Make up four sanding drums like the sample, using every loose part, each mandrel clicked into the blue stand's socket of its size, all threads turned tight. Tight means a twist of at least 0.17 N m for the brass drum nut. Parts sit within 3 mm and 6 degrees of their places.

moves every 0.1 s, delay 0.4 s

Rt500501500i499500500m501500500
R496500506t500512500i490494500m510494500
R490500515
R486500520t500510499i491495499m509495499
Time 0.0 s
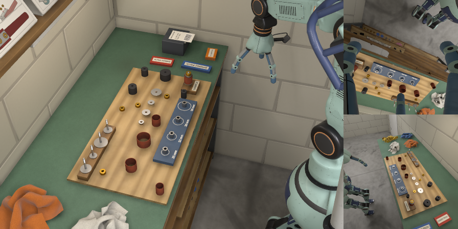C543 R578730558499600501461500408142t500418647i571541647m429541647e623645486

R487500519499500499500t500507499i491495499m509495499
R492500512t500506500i490495500m510495500
Rt500505500i490494500m510494500
R499500500t500506500i489494500m511494500
Rt500507500i490494500m510494500
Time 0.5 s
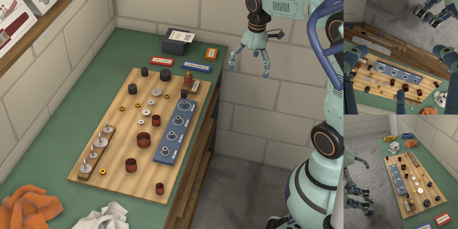C543 R574730564500600500461500408121t500431647i559534647m441534647e619646491

Rt500508500i490494500m510494500
Rt500509500i490494500m510494500
Rt500509500i490494500m510494500 B501500500
Rt500509500i490494500m510494500 B509502503
Rt500511500i490494500m510494500 B523506509
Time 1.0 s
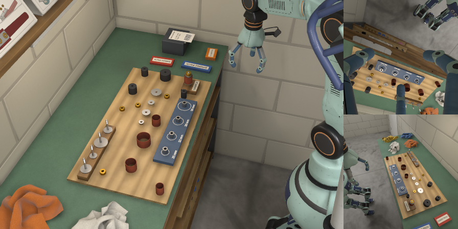C543 R572730566500600500461500408090t500442646i543525647m457525647e617647495

Rt500512500i489494500m511494500 B537510514
Rt500512500i489494500m511494500 B548512518
Rt500512500i491494500m509494500 B555514520
Rt500512500i495497500m505497500 B555515521
Rt500512500i497498500m503498500 B552514520
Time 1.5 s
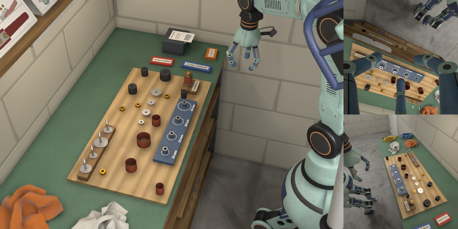C543 R566729566500600500462500407056t500457647i528516647m472516647e613647495

Rt500503499i494497498m506497498 B544511517
Rt500511495i482490491m518490491 B531508511
Rt500505499i495497498m505497498 B516504506
Rt500511497i490494495m510494495
Rt500496502i507504503m493504503
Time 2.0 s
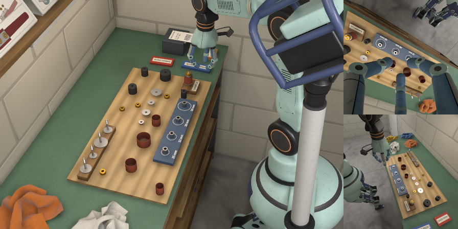C543 R529730565500600500469500405028t500476647i518510647m482510647e583647498

Rt500496502i510506504m490506504
Rt500495503
hold
Ri502501501m498501501
hold
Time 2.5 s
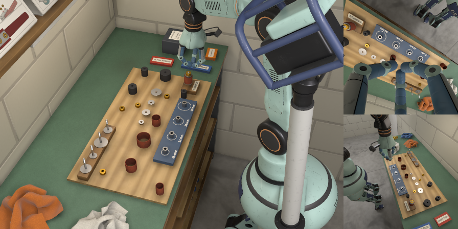C543 R523730565500600500471500404010t500482645i510505643m490505643e574647498

hold
hold
R490505495
R479512490500501500500
R468518485500502500500
R461521482500503500500
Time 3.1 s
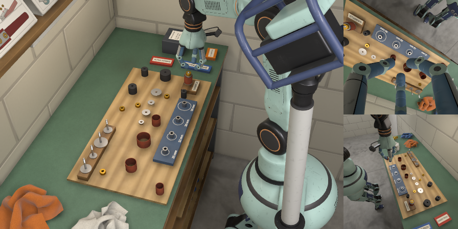C543 R522730565500600500471500404025t500479647i518510647m482510647e574647498

R458523480500503500500
R457524479500504501500
R457524479500504501500
R456524479500504501500
R456524479500504501500
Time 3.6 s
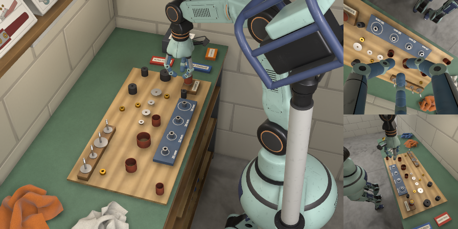C543 R509737559501600500468500405025t500479647i518510647m482510647e569648502

R457524479500504501500
R457524480500504501500
R457524480500504501500
R458524480500504501500
R457524479500504501500
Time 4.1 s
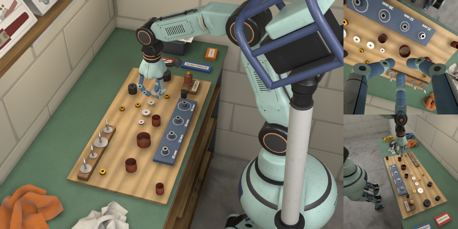C543 R486750547501600500462500408025t500480647i518510647m482510647e554654507

R456524479500504501500
R456524480500504501500
R456524480500504501500
R458523480500504501500
R460523481500503501500
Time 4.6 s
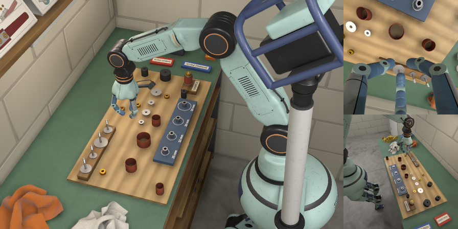C543 R462763536501600500455501411025t500480647i518510647m482510647e536665508

R463521483500502501500
R471516487500502501500
R481511492
R490505496
R497501499
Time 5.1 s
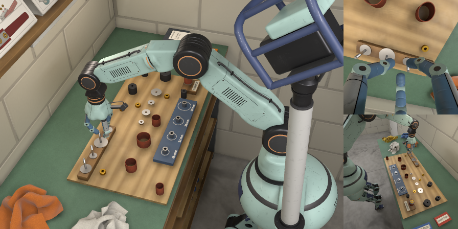C543 R439776525501600500449501414025t500480647i518510647m482510647e517682506

hold
hold
R500510501
R500520500
R500526500
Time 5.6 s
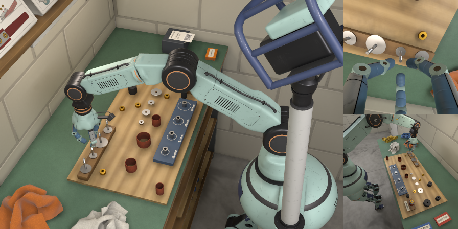C543 R430781520501600500447500415025t500480647i518510647m482510647e511691505

R500527500
R500525500500500501500
R500520500
R500514500
R500510500
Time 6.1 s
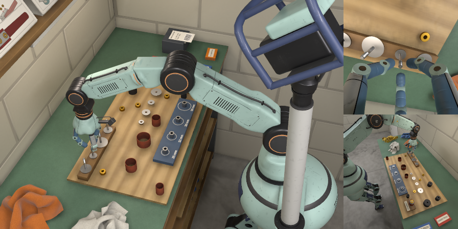C543 R430788520501600500447500415025t500480647i518510647m482510647e509694505

hold
hold
R500500500
hold
Rt500505500i496498500m504498500
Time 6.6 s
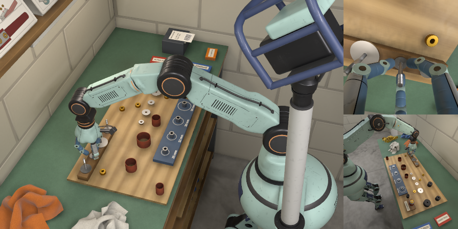C543 R430798520500600500447500415025t500480647i518510647m482510647e507698506

R501500501
Rt500505500i496497500m504497500
Rt500505500i495497500m505497500
Rt500505500
Rt500505500i495498500m505497500
Rt500504498i495497497m505497497
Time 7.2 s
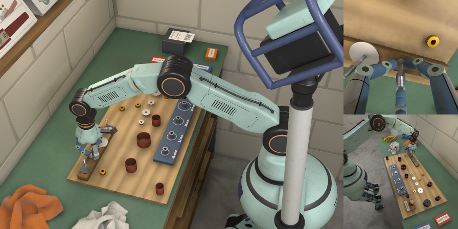C543 R430798520500600500447500415017t500484647i515508647m485508647e507698506

Rt500501499i499499499m501499499
Rt500504498i495497497m505498497
Rt500507497i491495496m509495496
R500498500t500512494i485492491m514492491
R501488500t500513493i484491490m516491490
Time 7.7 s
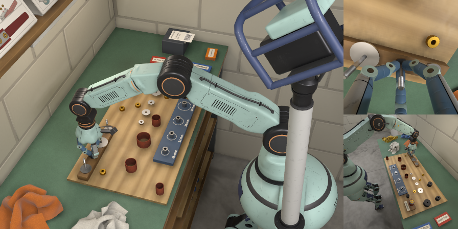C543 R430798520500600500447500415005t500490646i509505646m491505646e507698506

R505477500t500511494i485492491m514492491
R522475502t500510495i486492492m513493492
R541479504t500509495i487492492m512493493
R552484505i488493492
R555489505t500508496i489493493m511494494
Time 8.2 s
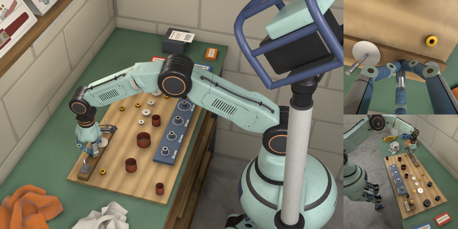C543 R430795520500600500447500415002t500492646i508505646m492504646e508697506

R555492504
R555493504m510494494
R556494505i490494494m510495494
R554494505t500507496
R553494505
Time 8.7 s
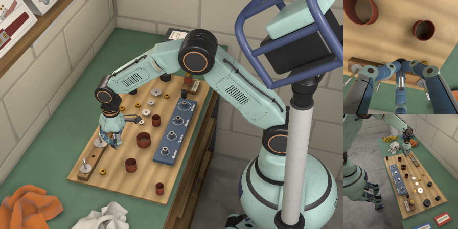C543 R454786523499600500447500415003t500491646i508505646m492504646e523676506

R549495504i491495495m509495495
R538496503i490494494
R525497502t500508496m510495494
R512499501
Ri489494493
